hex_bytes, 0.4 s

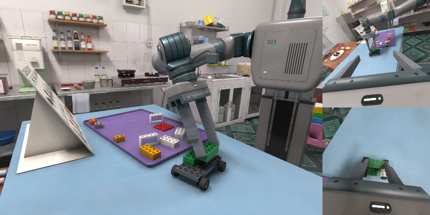R 117 213 431, 33 90 -28, -65 0 -76, 62. L 446 26 320, -82 35 45, 52 17 83, 128. Base. Camera 1135, 0 26 97, 100 -1 0

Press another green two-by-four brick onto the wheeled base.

7A97F98A180080080097A800800800800800800000800800800
